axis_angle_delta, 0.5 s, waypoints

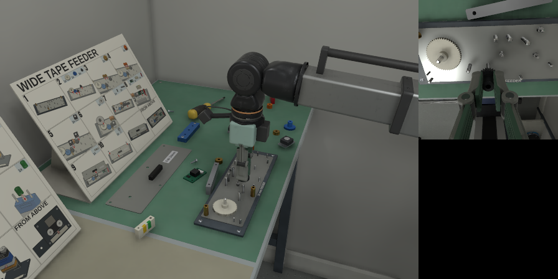R 757 -21 70, 0 0 -100, 0 -100 0, 13. Base. Camera 578 673 561, 30 -81 -50, -94 -35 0

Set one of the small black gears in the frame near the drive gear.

position: -0.1 0.0 -0.7; gripper: 0.9
